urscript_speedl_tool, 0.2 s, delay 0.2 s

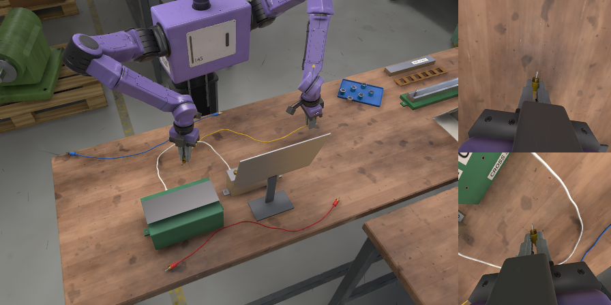R -167 1014 851, -5 98 -17, -96 0 28, 12. L 310 1012 1014, 16 98 6, 30 0 -95, 12. Base. Camera 1069, -1 76 65, 100 1 0

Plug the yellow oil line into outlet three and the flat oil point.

speedl(in_tool([0.121, 0.111, -0.020, 0.09, -0.01, -0.53]), a=5) # right
rq_move(254) # right
speedl(in_tool([-0.224, 0.095, -0.064, -0.18, 0.00, 1.06]), a=5) # left
rq_move(254) # left
set_base([-0.001, 0.000, 0.00])
